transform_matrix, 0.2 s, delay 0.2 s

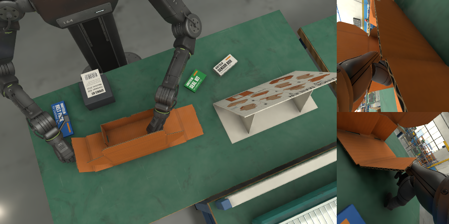R 497 -262 800, 14 -9 -99, 95 30 11, 28, tips 12 11 90, 13 67 92, 5 37 63, -8 34 56, -18 33 51. L 561 97 815, 52 13 -84, -25 97 0, 0, tips 14 -31 104, 17 -40 103, 4 -41 103, -10 -42 100, -23 -47 91. Base. Camera 801 36 1927, -28 12 -95, 38 93 0
right matrix: -0.290 0.946 0.145 0.497 0.948 0.305 -0.094 -0.262 -0.133 0.110 -0.985 0.800; gripper: 0.028; thumb: 0.012 0.011 0.090; index: 0.013 0.067 0.092; middle: 0.005 0.037 0.063; ring: -0.008 0.034 0.056; little: -0.018 0.033 0.051
left matrix: -0.813 -0.253 0.524 0.561 -0.214 0.968 0.134 0.097 -0.541 -0.003 -0.841 0.815; gripper: 0.000; thumb: 0.014 -0.031 0.104; index: 0.017 -0.040 0.103; middle: 0.004 -0.041 0.103; ring: -0.010 -0.042 0.100; little: -0.023 -0.047 0.091
base: 0.000 0.000 0.000

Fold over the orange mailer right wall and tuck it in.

right matrix: -0.290 0.946 0.143 0.499 0.948 0.305 -0.093 -0.258 -0.132 0.108 -0.985 0.798; gripper: 0.029; thumb: 0.014 0.010 0.090; index: 0.013 0.068 0.092; little: -0.018 0.033 0.050
left matrix: -0.821 -0.252 0.512 0.561 -0.209 0.968 0.140 0.098 -0.531 0.008 -0.848 0.799; thumb: 0.017 -0.059 0.089; index: 0.017 -0.029 0.097; middle: 0.004 -0.037 0.101
base: 0.000 0.000 -0.001
